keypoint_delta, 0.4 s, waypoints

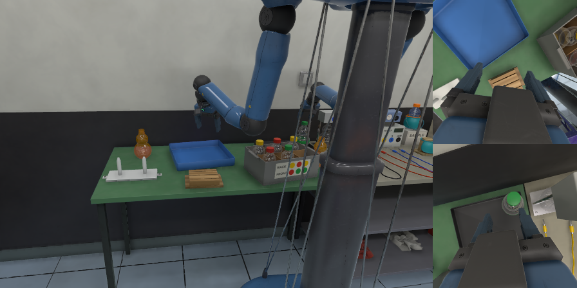R 542 433 1649, -6 85 52, 99 0 11, 60. L -26 401 1303, 14 96 26, 88 0 -47, 94. Base. Camera 636, 1 35 94, 100 -3 0

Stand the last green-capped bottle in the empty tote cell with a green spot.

R513501534505499505506498499 L500500500 B500500500
